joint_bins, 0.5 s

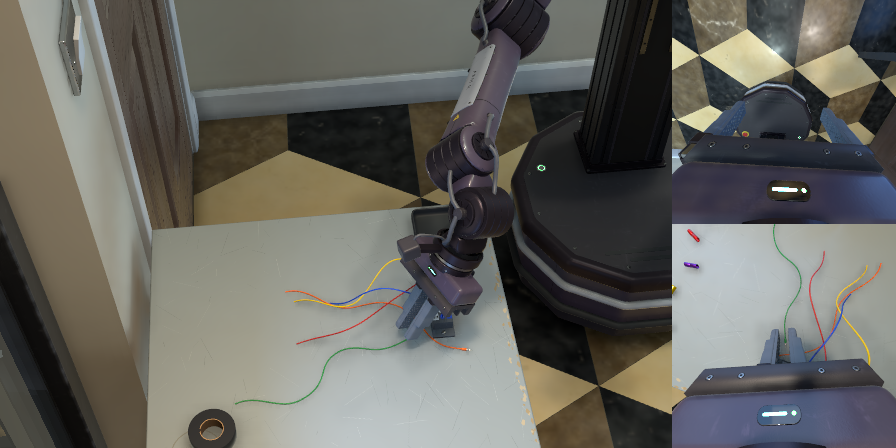R joints 64 38 -26 30 -43 -64 92, 672 -600 795, 22 -45 -87, -90 -43 0, 12. L joints 6 -6 -40 106 -1 -115 42, 373 -40 729, 0 0 -100, 0 -100 0, 110. Torso joints 598. Camera 1499 -744 2027, -64 4 -77, 9 100 -3

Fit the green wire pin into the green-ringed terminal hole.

126 125 124 120 138 135 122 39 128 128 128 128 128 128 128 255 128
